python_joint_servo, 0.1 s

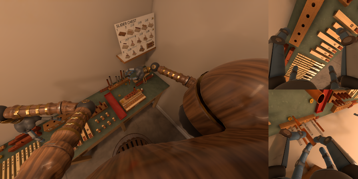R joints 81 58 -102 104 94 -41 -49, 694 -256 1012, 46 69 -56, 29 48 83, 75, tips 0 -47 179, 15 -1 179, 0 47 179, -16 0 180. L joints -21 50 84 107 -53 -105 12, 536 541 980, 0 0 -100, 0 -100 0, 195, tips 0 110 179, 110 0 179, 0 -110 179, -110 0 179. Torso joints 483. Base. Head -25 56. Camera 100 -32 1715, 50 -24 -83, -42 -91 0
right.servo_j([1.412, 1.018, -1.786, 1.808, 1.643, -0.719, -0.860])
right.gripper.move(0.075)
right.move_thumb(0.000, -0.047, 0.179)
right.move_index(0.015, -0.001, 0.179)
right.move_middle(0.000, 0.047, 0.179)
right.move_ring(-0.016, 0.000, 0.180)
left.servo_j([-0.374, 0.880, 1.467, 1.871, -0.917, -1.840, 0.203])
left.gripper.move(0.195)
left.move_thumb(0.000, 0.110, 0.179)
left.move_index(0.110, 0.000, 0.179)
left.move_middle(0.000, -0.110, 0.179)
left.move_ring(-0.110, 0.000, 0.179)
torso.move(0.483)
base.move(0.000, 0.000, 0.000)
head.move(-0.438, 0.980)

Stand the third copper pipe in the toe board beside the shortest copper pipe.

right.servo_j([1.490, 1.056, -1.851, 1.960, 1.573, -0.705, -0.738])
right.move_thumb(0.000, -0.046, 0.178)
right.move_index(0.004, -0.001, 0.173)
right.move_ring(-0.005, 0.000, 0.173)
left.servo_j([-0.375, 0.880, 1.466, 1.872, -0.918, -1.840, 0.203])
head.move(-0.435, 0.980)
